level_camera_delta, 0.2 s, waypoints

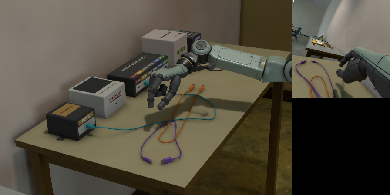R 11 718 1481, -30 83 -48, -80 -49 -35, 0, tips 27 59 144, 27 94 150, 7 49 77, -13 45 71. Base. Camera 805, -2 42 91, 100 5 0

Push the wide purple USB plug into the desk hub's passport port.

R501505464514474519500t500500500i500499500m500500500r500500500 B500500500
